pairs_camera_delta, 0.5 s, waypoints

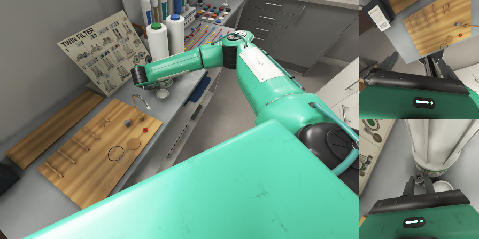R -153 -203 768, 3 -13 99, 100 2 -2, 26. L -419 10 227, 0 55 84, 90 -36 24, 110. Base. Head -25 57. Camera 580, 0 -55 -84

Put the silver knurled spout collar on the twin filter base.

R: position x=-4 y=+5 z=+11 rotation rx=-0.1 ry=+16.1 rz=+24.5 grip=-25 | L: position x=+0 y=+0 z=+0 | base forward=+0 left=+0 turn_left=+0.0 | head pan=+0.1 tilt=-0.1
